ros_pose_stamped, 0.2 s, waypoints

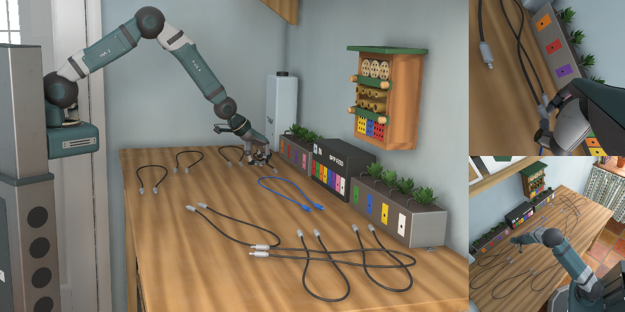R 589 -357 28, -5 -27 -96, 97 -25 2, 2, tips 18 34 106, 19 57 107, 7 43 65. Base. Camera -799 -1538 479, 71 67 -22, 69 -73 2
pose: {position: {x: 0.5890, y: -0.3565, z: 0.0284}, orientation: {x: 0.782, y: 0.607, z: -0.105, w: 0.092}}
gripper: {position: 0.0016}
thumb: {thumb_x: 0.0177, thumb_y: 0.0337, thumb_z: 0.1061}
index: {index_x: 0.0187, index_y: 0.0572, index_z: 0.1071}
middle: {middle_x: 0.0065, middle_y: 0.0434, middle_z: 0.0651}
base: {forward: 0.0000, left: 0.0000, turn_left: 0.000}

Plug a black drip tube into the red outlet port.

pose: {position: {x: 0.5467, y: -0.3313, z: 0.0278}, orientation: {x: 0.856, y: 0.515, z: -0.042, w: 0.031}}
gripper: {position: 0.0002}
thumb: {thumb_x: 0.0187, thumb_y: 0.0407, thumb_z: 0.1021}
index: {index_x: 0.0196, index_y: 0.0515, index_z: 0.1042}
middle: {middle_x: 0.0065, middle_y: 0.0444, middle_z: 0.0631}
